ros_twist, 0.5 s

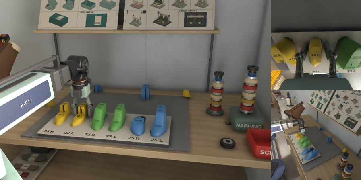R 524 244 43, 0 1 -100, 61 -79 0, 53. Base. Camera 38 -641 532, 63 68 -37, 73 -68 -2

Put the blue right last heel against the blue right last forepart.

twist: {linear: {x: 0.000, y: 0.000, z: 0.069}, angular: {x: 0.00, y: 0.00, z: 0.00}}
gripper: {position: 0.053}
cmd_vel: {linear: {x: 0.000, y: 0.000}, angular: {z: 0.000}}
